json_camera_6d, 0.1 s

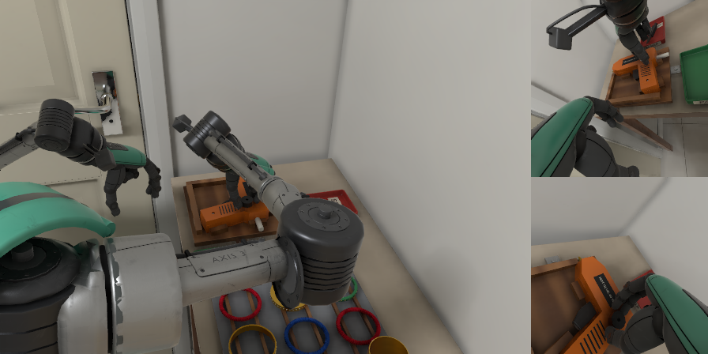R -38 45 968, -3 82 57, 72 -37 59, 25, tips 17 27 124, 23 67 124, 5 67 125, -11 42 57, -22 42 52. L -248 42 899, -3 81 58, -67 41 -62, 66, tips 15 -6 124, 24 -88 125, 7 -87 125, -10 -40 66, -21 -39 59. Base. Camera 659, 3 -81 -58
{"right": {"position": [-0.038, 0.045, 0.968], "rotation": [-0.694, -0.426, 0.580, 0.719, -0.373, 0.586], "gripper": 0.025, "thumb": [0.017, 0.027, 0.124], "index": [0.023, 0.067, 0.124], "middle": [0.005, 0.067, 0.125], "ring": [-0.011, 0.042, 0.057], "little": [-0.022, 0.042, 0.052]}, "left": {"position": [-0.248, 0.042, 0.899], "rotation": [0.742, 0.407, -0.533, -0.670, 0.412, -0.617], "gripper": 0.066, "thumb": [0.015, -0.006, 0.124], "index": [0.024, -0.088, 0.125], "middle": [0.007, -0.087, 0.125], "ring": [-0.010, -0.040, 0.066], "little": [-0.021, -0.039, 0.059]}, "base": [0.000, 0.000, 0.000]}

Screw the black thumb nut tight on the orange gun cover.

{"right": {"position": [-0.037, 0.047, 0.968], "rotation": [-0.957, -0.192, 0.217, 0.287, -0.530, 0.798], "gripper": 0.026, "thumb": [0.016, 0.026, 0.124], "index": [0.023, 0.068, 0.124], "middle": [0.005, 0.067, 0.125], "ring": [-0.011, 0.041, 0.060], "little": [-0.021, 0.041, 0.054]}, "left": {"position": [-0.248, 0.042, 0.899], "rotation": [0.742, 0.408, -0.532, -0.670, 0.413, -0.617], "gripper": 0.067, "thumb": [0.015, -0.006, 0.124], "index": [0.024, -0.088, 0.125], "middle": [0.006, -0.088, 0.125], "ring": [-0.010, -0.040, 0.066], "little": [-0.021, -0.039, 0.059]}, "base": [0.000, 0.000, 0.000]}
